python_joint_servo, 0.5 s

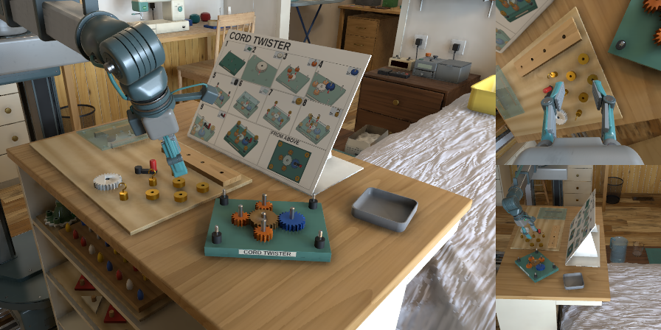R joints 4 85 147 147 22 -95 115, 769 31 94, -13 38 -92, 85 -43 -30, 49. Torso joints 675. Base. Camera 1342 -390 430, -61 66 -44, 73 69 2
arm.servo_j([0.074, 1.488, 0.147, 0.147, 0.380, -1.655, 2.015])
arm.gripper.move(0.049)
torso.move(0.675)
base.move(0.000, 0.000, 0.000)

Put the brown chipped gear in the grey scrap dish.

arm.servo_j([-0.043, 1.515, 0.204, 0.204, 0.102, -1.559, 1.829])
arm.gripper.move(0.056)
